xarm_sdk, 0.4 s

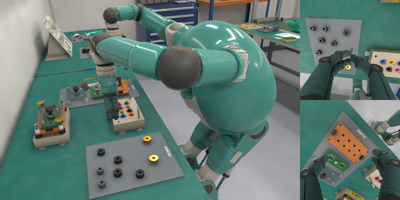R 389 -292 940, 0 0 -100, -71 71 0, 110, tips 0 -64 146, 12 63 147, -12 63 147. L 476 179 926, 1 9 -100, 0 -100 -9, 0, tips 0 8 145, 12 -8 147, -12 -4 145. Base. Camera 520 891 1347, -21 -86 -46, -96 26 -5
right.set_servo_cartesian([389.5, -292.4, 940.0, -179.9, -0.2, -134.9])
right.set_gripper_position(739)
right.move_thumb(0.0, -64.0, 145.6)
right.move_index(11.5, 62.8, 147.0)
right.move_middle(-11.5, 62.8, 147.0)
left.set_servo_cartesian([476.1, 179.3, 926.4, -174.7, -0.8, 0.1])
left.set_gripper_position(0)
left.move_thumb(0.0, 8.4, 144.7)
left.move_index(11.5, -8.2, 147.3)
left.move_middle(-11.5, -4.0, 145.1)
base.move(0.0, 0.0, 0.0)

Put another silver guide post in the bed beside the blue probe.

right.set_servo_cartesian([389.5, -292.5, 940.1, -179.9, -0.2, -134.9])
right.set_gripper_position(740)
right.move_thumb(0.0, -63.9, 145.8)
right.move_index(11.5, 63.0, 147.0)
right.move_middle(-11.5, 63.0, 147.0)
left.set_servo_cartesian([447.7, 91.8, 922.7, -174.1, -1.0, 0.2])
left.move_thumb(0.0, 4.0, 143.0)
left.move_index(11.5, -0.3, 144.3)
left.move_middle(-11.5, -3.6, 144.9)
